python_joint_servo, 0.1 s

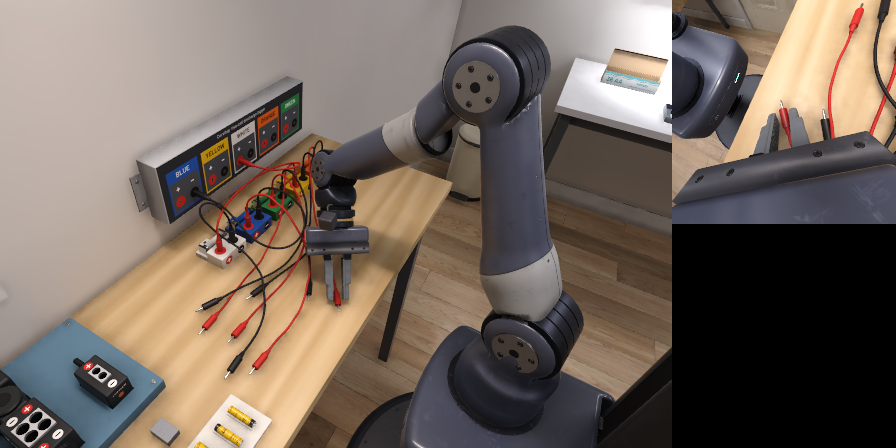R joints 11 32 99 24 79 30, 369 29 16, -38 48 -79, 79 61 0, 17. Torso joints 361. Base. Camera 146 486 625, 35 -67 -66, -86 -51 7
arm.servo_j([0.199, 0.566, 1.736, 0.418, 1.388, 0.518])
arm.gripper.move(0.017)
torso.move(0.361)
base.move(0.000, 0.000, 0.000)

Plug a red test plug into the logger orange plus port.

arm.servo_j([0.200, 0.567, 1.735, 0.417, 1.388, 0.517])
arm.gripper.move(0.000)
